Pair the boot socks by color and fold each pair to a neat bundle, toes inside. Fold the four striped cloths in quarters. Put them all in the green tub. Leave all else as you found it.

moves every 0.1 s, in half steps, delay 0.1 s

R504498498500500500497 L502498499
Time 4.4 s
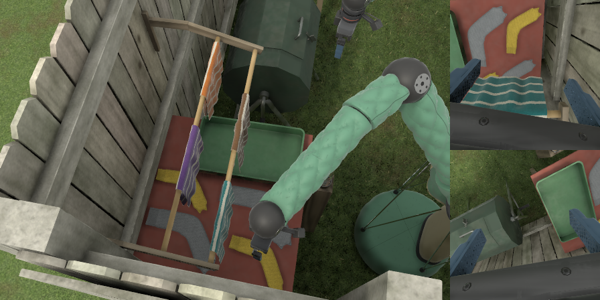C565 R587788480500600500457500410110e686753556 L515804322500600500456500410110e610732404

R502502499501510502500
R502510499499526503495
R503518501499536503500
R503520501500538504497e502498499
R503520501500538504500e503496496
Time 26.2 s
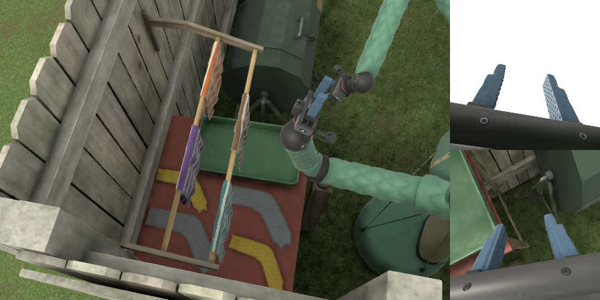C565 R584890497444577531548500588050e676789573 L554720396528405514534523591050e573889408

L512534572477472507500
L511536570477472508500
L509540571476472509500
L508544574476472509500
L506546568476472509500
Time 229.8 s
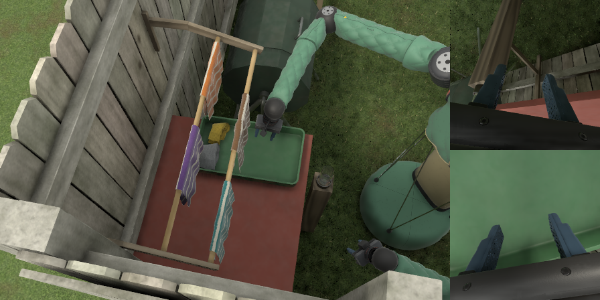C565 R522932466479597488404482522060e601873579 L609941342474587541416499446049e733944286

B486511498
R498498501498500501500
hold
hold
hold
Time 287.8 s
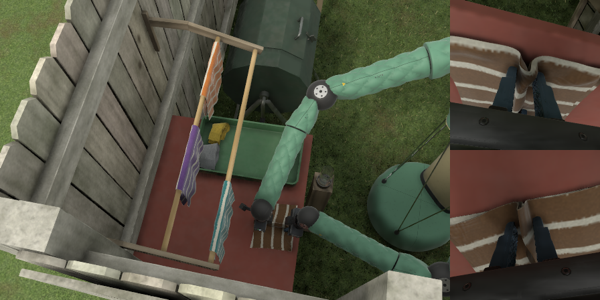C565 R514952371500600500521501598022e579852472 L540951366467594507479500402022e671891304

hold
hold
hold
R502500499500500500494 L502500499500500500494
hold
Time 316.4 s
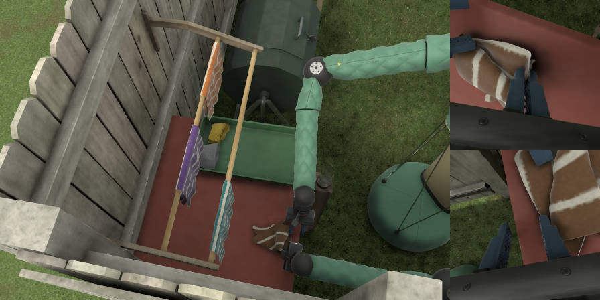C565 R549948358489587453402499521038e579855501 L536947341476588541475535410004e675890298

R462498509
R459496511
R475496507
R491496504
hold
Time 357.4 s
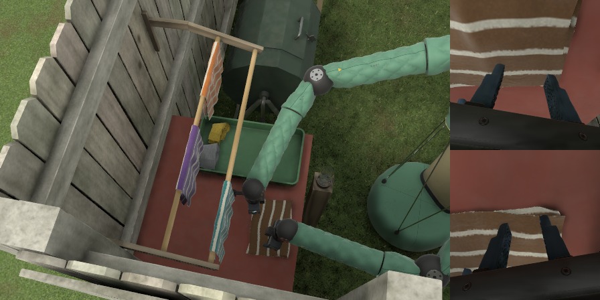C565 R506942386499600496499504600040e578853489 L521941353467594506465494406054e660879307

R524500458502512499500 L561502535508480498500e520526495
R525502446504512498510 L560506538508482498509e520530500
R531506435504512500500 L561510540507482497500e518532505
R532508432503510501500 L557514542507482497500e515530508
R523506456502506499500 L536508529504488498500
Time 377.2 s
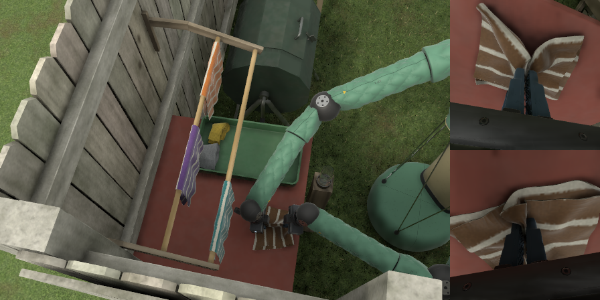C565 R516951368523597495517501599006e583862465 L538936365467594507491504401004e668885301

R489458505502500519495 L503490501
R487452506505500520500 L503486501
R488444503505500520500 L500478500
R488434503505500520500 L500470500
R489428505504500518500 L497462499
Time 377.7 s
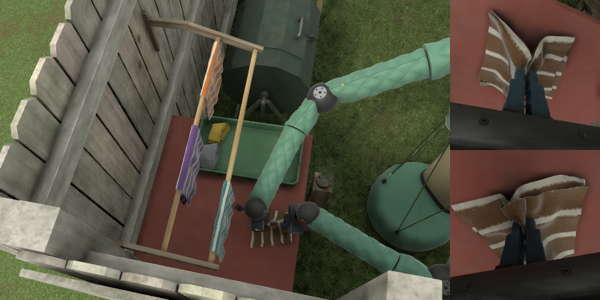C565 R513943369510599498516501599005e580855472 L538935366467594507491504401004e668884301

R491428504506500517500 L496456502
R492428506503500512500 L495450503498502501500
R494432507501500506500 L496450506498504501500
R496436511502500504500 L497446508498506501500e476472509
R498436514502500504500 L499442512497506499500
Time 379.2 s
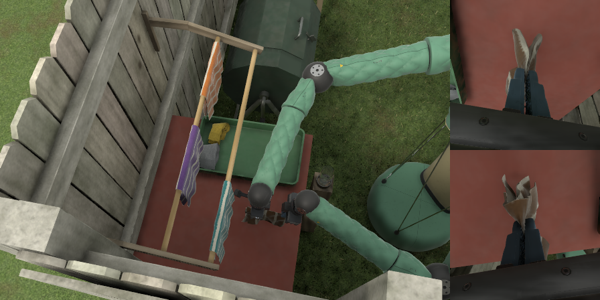C565 R509911373494600501516500599003e575837483 L535910369467594507484502401004e662873300

hold
hold
hold
hold
hold
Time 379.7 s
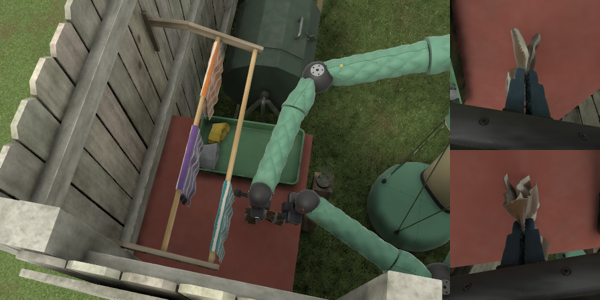C565 R509911374494600501516500599003e575837483 L535910369467594507484502401004e662873300

hold
hold
hold
hold
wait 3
R509504533499502503500 L510506531500502500500
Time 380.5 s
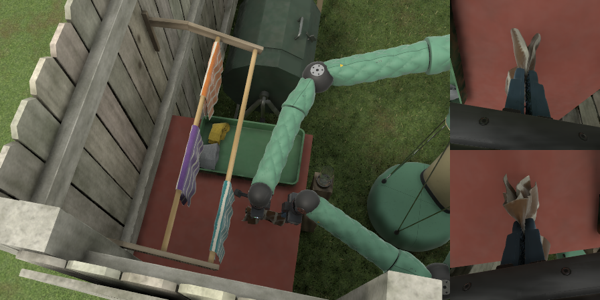C565 R509911374494600501516500599003e575837483 L535910369467594507484502401004e662873300

R516512567 L516516563497504499500
R518518591498504501500 L519520586497504499500
R519516586499506498500 L519518586497504499500e474512548
R518516580 L518516576497504499500e475510545
R519512573500504500500 L517514569497504499500e476510547
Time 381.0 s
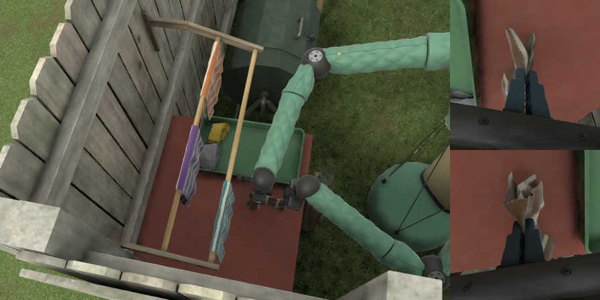C565 R512915391493600501519501598003e576839500 L538914386468595506481500402004e658876306

R518510567496504500500 L517512565495502498500e475508549
R517508565490502502500 L516508567491500500500e470502554
R516506563488500503500 L515506564489498501500
R516506563488500503500 L517506565488498499500
R516506561487500501500e518508558 L517506560487498500500
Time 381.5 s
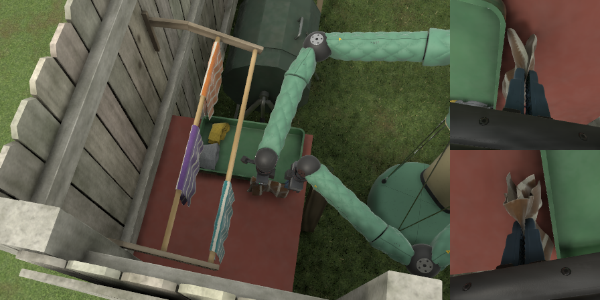C565 R515918407491600495521506598003e579840520 L541917402469595501480495402004e652877317

R516510559487498501500e520508557 L516508559487498500500
R516512559484498503500e528518564 L516512559485498501500
R516516559482500504500e530522563 L516516559484498503500
R516518559482500504500e531520561 L516518559482498504500
R517524554482500504500 L517524556482498504500
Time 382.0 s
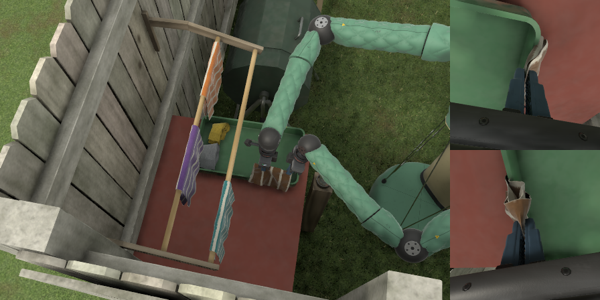C565 R518922425489597481520521596003e586842541 L545922419468594486483480404004e646876329

R514526549480498505500 L513526547482498504500
R513532542480498505500 L513530542482496504500
R513534536480500505500 L513532536482496504500
R512536530482500504500 L512536530482498504500
R511536528486500504500 L510536526486498502500
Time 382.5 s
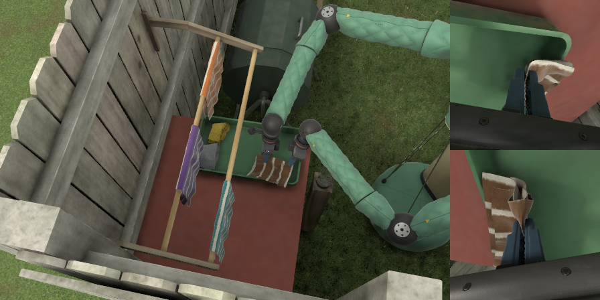C565 R521931437486592464518538591003e596846558 L547930431466589470486464408004e641877344

R508536523488500503500 L510534526489498501500e491504555
R508534521490500502500 L509534520490498502500
R508530516490500502500 L508530516492500502500
R507526514492500502500 L507528514494500501500
R506522513495500503500 L506522513494498501500
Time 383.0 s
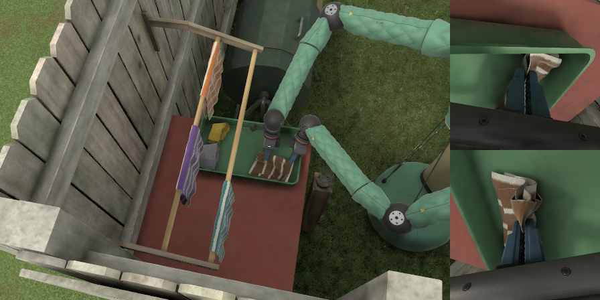C565 R522941443484588455517547586003e601850564 L549940437466586461487455412004e639879354

R504518509495500503500 L505520511
R505516506 L505516506496500502500
R504508505 L504508505
hold
hold
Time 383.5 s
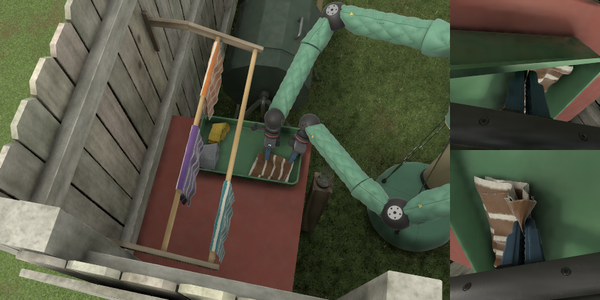C565 R522946445483586453517550585003e603853566 L549945440465584458488452413004e640881358

L504496498
hold
hold
R503496496
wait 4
R505498506 L505498506
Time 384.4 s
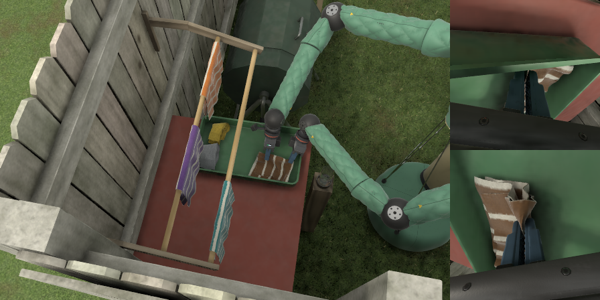C565 R522946445483586453517550585003e603853566 L549945440465584458488452413004e640881358

R508500512500500500510 L506500513500500500508
R507498510498500501509 L506500513
R504496505
hold
hold
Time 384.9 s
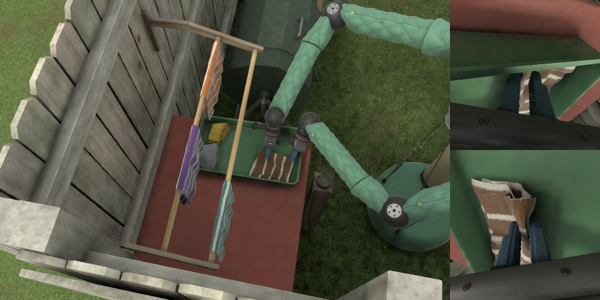C565 R523946447483586452517551585013e604853568 L550945442465584458488452413012e639881360

hold
hold
hold
hold
hold
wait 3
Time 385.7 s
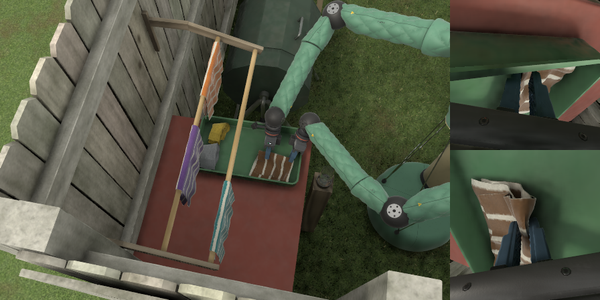C565 R523946447483586452517551585013e604853568 L549945442465584458488452413012e639881360

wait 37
R504496498502500499512 L504496498500500500512
hold
hold
L503496501
R503496501
R504492505 L504492505
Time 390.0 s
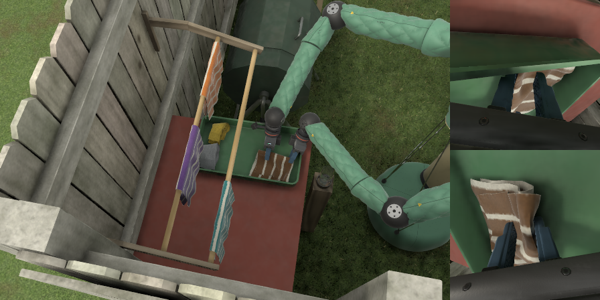C565 R523946447483586453517550585025e604853567 L550945442465584458488452413024e639881360

R507488510 L505488511
R508480516 L507480519
R508472523500500500504 L508472521500500500504
R507452525506500499500 L509452524506500499500e491484518
R509432524514500498508 L509432524514502498508e490480502
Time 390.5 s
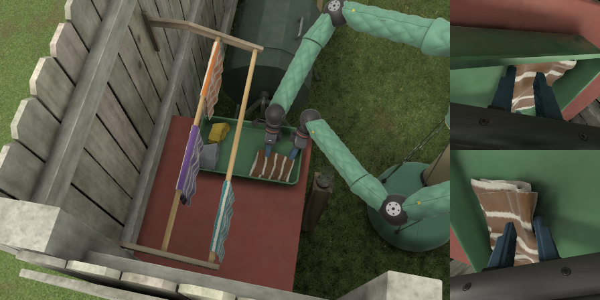C565 R524943450483586453517550585025e606851571 L550942445465584458488452413024e639881362

R507424514522500496500 L508424516521504497500e494484487
R507430506526500494504 L504432505524504495504e499492478
R504438494525500493500 L502440495524502495500
R501442488525502493504e464476462 L501444488524502495504
R500448480526502494500e460482453 L500448482525504497500
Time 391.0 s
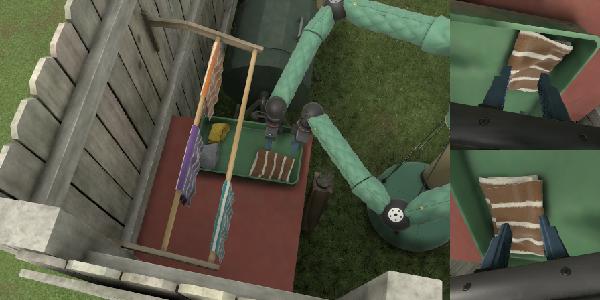C565 R525928454486593467518536592037e604843571 L551927449467590472485466407036e638877356

R500454476524500495500e460490448 L500456476522504496500
R502472481516500497500e469496457 L500472482514502498500
Re481498474 L501486493
hold
L503496501500500500500
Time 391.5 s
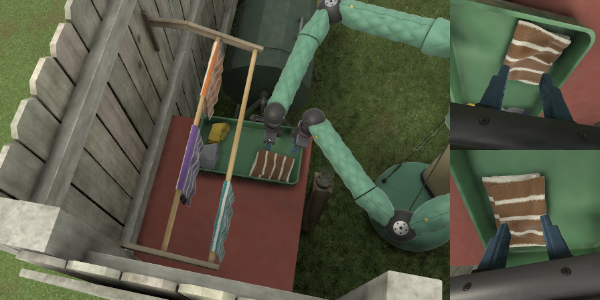C565 R524918450489598485520517596041e598838563 L551917445469594490482483403040e640878347

R502494499500498500500 L501494493500502500500
R506482493504492503500 L491484453501508502500
R507470488508484507503 L479472413501514502503
R509462482511480508500 L473462391501518502500
R511460481512480507500 L475460395499520503500e511468429
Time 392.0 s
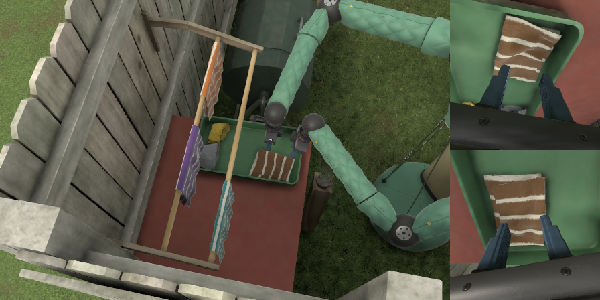C565 R524916449488598486514516598041e597837562 L548915436468594491477483404040e642877339

R507456481512480507500 L472458398500520504500
R507456481511480508500 L473458405500520504500
R506458480511480508500 L472458407499520503500
R504456476511480508500 L472454407499520503503
R502454472511480508503 L473454409499518503500
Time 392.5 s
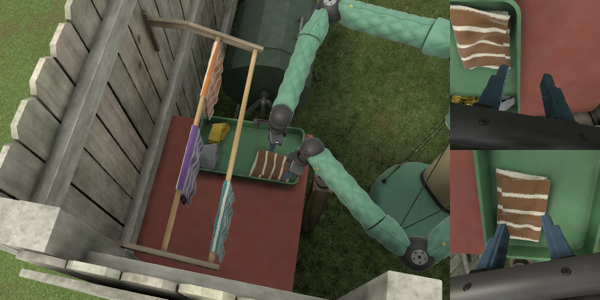C565 R526906444482598493496506600044e595833559 L541905410464593497461482410043e647869320

R503452468511480508500 L474454411499518503500
R502450466513478509500 L476452416496522506500e508464461
R501450464518474509500 L475450419491526509500e508460461
R498448459518472509500 L472448418487528510500e509460463
R497448451518472509500 L471448419487530510500e507462468
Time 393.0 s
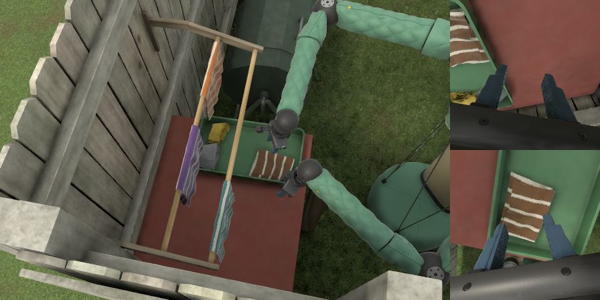C565 R526894436475597500476494597047e590828552 L534894387460592501445477420046e652860305

R494446445519474511500 L471446421487528510500
R493446439519472511500 L472446422487528510500
R493444433519472511500 L472444422487528510500
R493442433518472509500e467468420 L473444424489528510500
R492442431518474509500 L471442430489528510500
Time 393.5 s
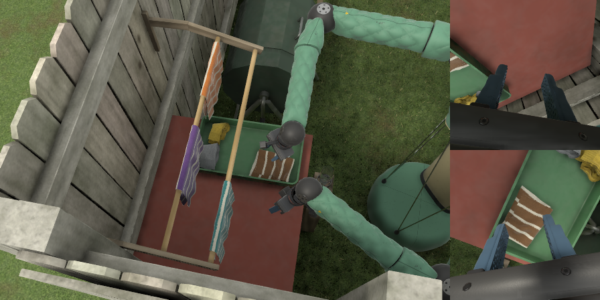C565 R524881422465593508454475585047e583821538 L526881367453588502429463440046e656850294

R490438427519472511503 L471438430487528510503
R489440425519472511500 L471438434487528510500
R488440428519472511500 L471438434487528510500
R487436426518472509500 L469438439487528510500
R489436430516474510500 L471436443487528510500e494466501
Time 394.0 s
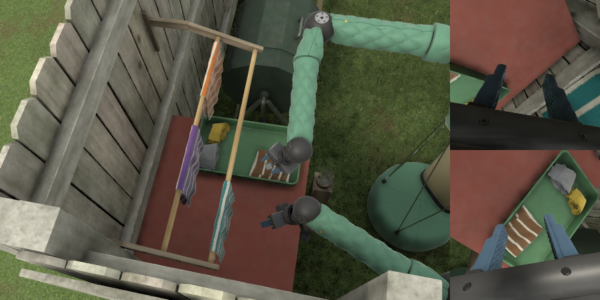C565 R521868405455589513439459568050e578811519 L519867350447585505421453462049e659841288

R489432430517472512500 L470434446487528510500
R492438440516474510500 L474438450489526510500
R495456461511484506500 L486458469494518507500
R499484487 L497482488
R502496499
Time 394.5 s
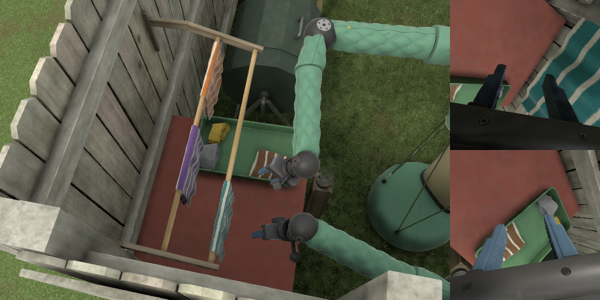C565 R518852387444582514430445545050e576802505 L511852335442581510419443488049e660833286

L502496504
hold
hold
R504498500 L504498500
R504498500
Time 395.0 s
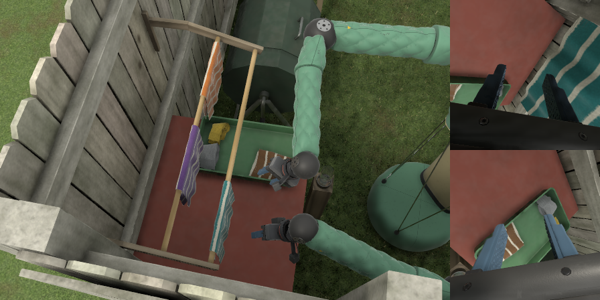C565 R518852387444582514430445545050e576802504 L511852336442581510419443488049e660833286

L505496502
hold
hold
hold
R499470478507488506500 L490470483494512505500
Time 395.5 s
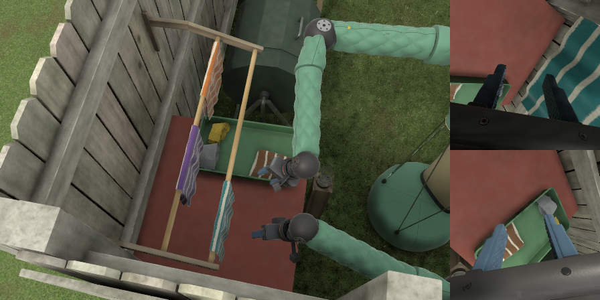C565 R518852387444582514430445545050e576802504 L511852336442581510419443488049e660833286

R491442458513478509500 L475444465491522509500
R486426447515480508500 L469426457491520509500
R481424451512486507500e501464431 L467428458492512511500
R471422458510490506500 L461422465494510511500
R463418464510490506500 L456420472494510511500
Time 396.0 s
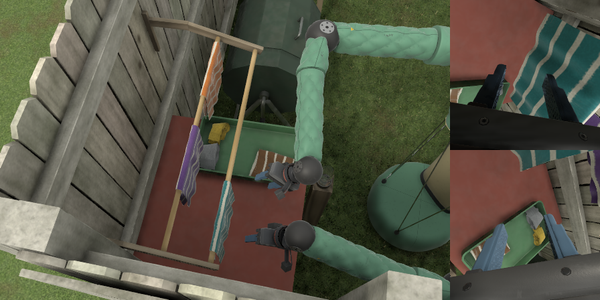C565 R514840378438577514428437530050e576794495 L504839328438578513422438502049e658827288

R455416470510490506500 L451414476494508510500e454452557
R451412475510490506500 L449412480494508510500
R450412477508492507500 L448410484494508511500
R450414479508492507500 L452416487494508511500
R471446485507494506500 L473444490
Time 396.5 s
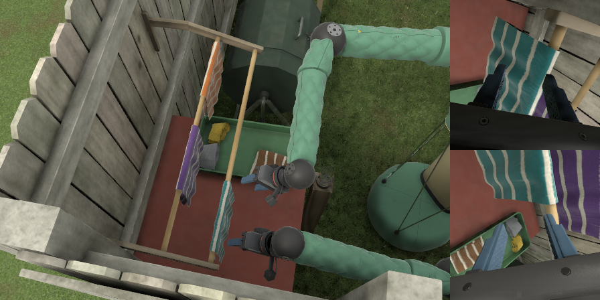C565 R504821371433573514429432520050e579784484 L493821322434574514427432511049e650815297

R491476495 L494478496497502504500
hold
hold
R490518502500500509500 L489510505
R477534507503500516500 L476524509499500498500
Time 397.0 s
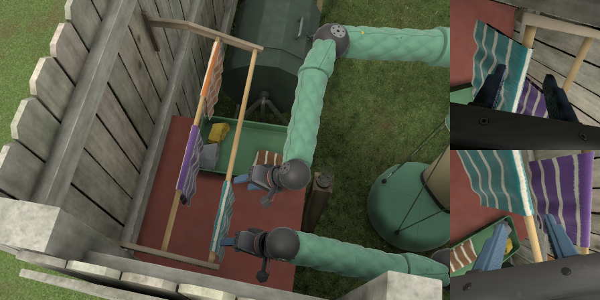C565 R498812368431571515431429515050e580781480 L487812320431571515431430515049e647811301

R468542508504500518500 L468534513
R467534509504500518497 L469532510499498498497
R469532510 L473530508
R473526508 L477526508500500500500
R473522508 L481524507
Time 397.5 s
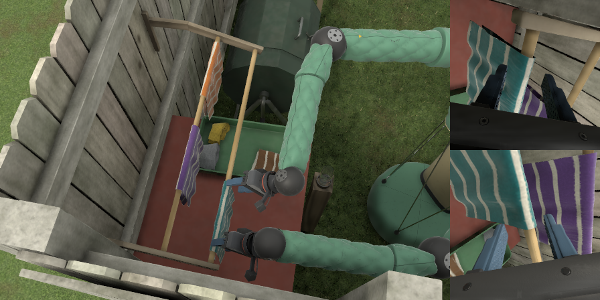C565 R490822370422560517441420513047e578785480 L479821322432572514429431515046e641812311

R474516506 L483522506
R484508503 L493512503
hold
hold
hold
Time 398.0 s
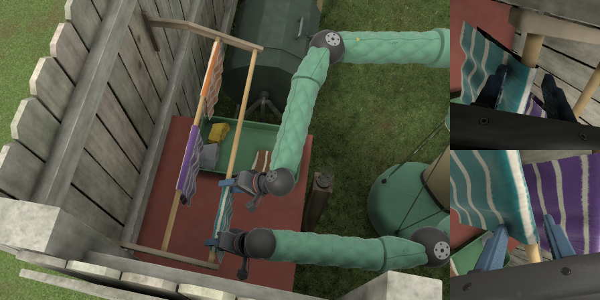C565 R484826371422561516441420513047e578788480 L474826323432572514429431515046e637813317

L508494498
hold
hold
hold
R504496498
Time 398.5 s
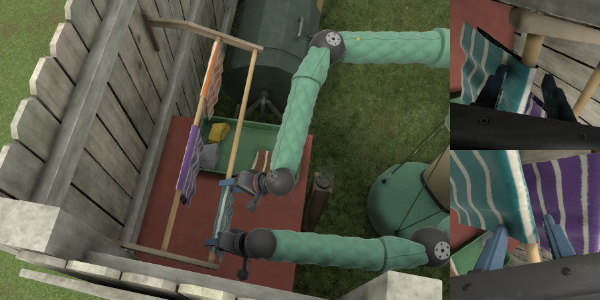C565 R484826371422560516441420513047e578788480 L474826323432572514429431515046e637813317

hold
hold
hold
hold
hold
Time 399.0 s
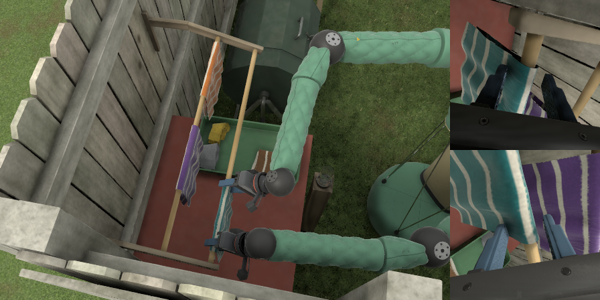C565 R484826371422560516441420513047e578788480 L474826323432572514429431515046e637813317

hold
hold
hold
hold
hold
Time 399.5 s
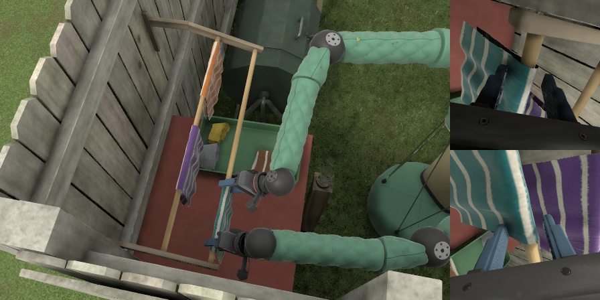C565 R484826371422560516441420513047e578788480 L474826323432572514429431515046e637813317

hold
hold
hold
hold
hold
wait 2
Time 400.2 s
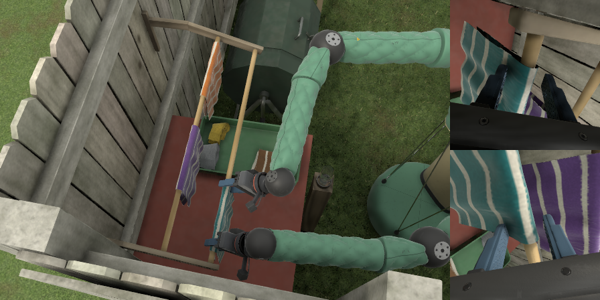C565 R484826371422560516441420513047e578788480 L474826323432572514429431515046e637813317

R504496498501500502497 L508494498500500500497
hold
L508494498500500500497
R504496500500500500497 L509494500500500500497
L509494500
hold
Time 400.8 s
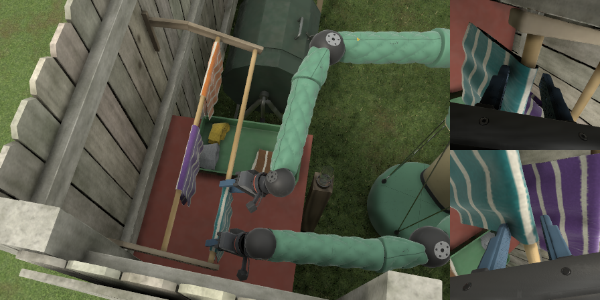C565 R484826371422560517441420513041e578788479 L474826323433573514429431515040e637813318

R504496498500500500497 L508496498501500502497
hold
R504498498500500500497 L506494499500500500497
hold
R504496500500500500497 L507494501500500500497
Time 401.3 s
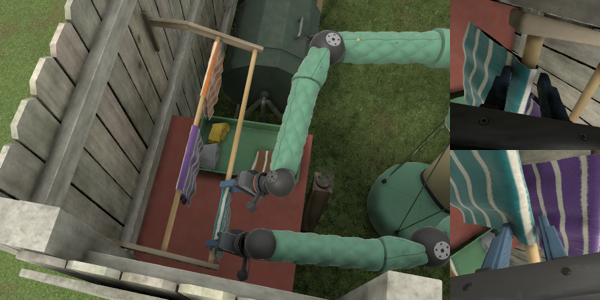C565 R484826371422560517441420513035e578788479 L474826323433572514429431515034e637813318

hold
R504496498500500500497 L509494500501500502497
R504496498
R504496498500500500497 L508494498500500500497
hold
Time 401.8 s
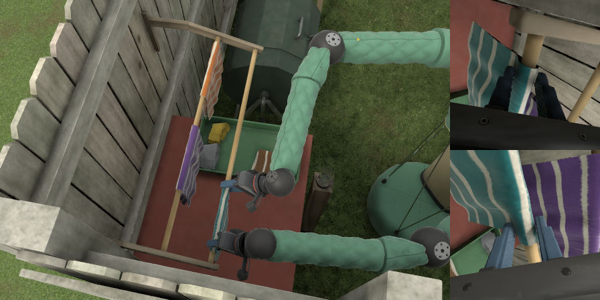C565 R484826371422560517441420513026e578788479 L474826323432572514429431515025e637813317

R504496500500500500497 L509494500500500500497
L509494500
R504496500500500500497 L509494500501500502497
hold
R505498497500500500497 L506494499500500500497
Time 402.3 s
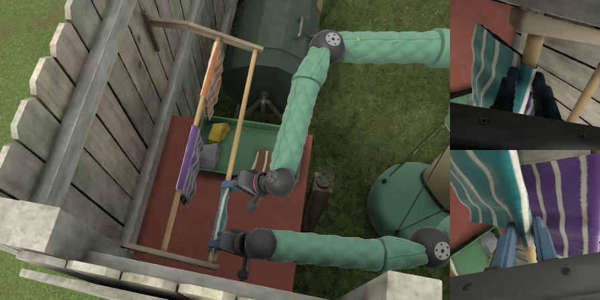C565 R484826371422560517441420513021e578788480 L474826323433572514429431515021e637813317

hold
hold
hold
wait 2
R508496498 L511492499
R512492497 L513488499
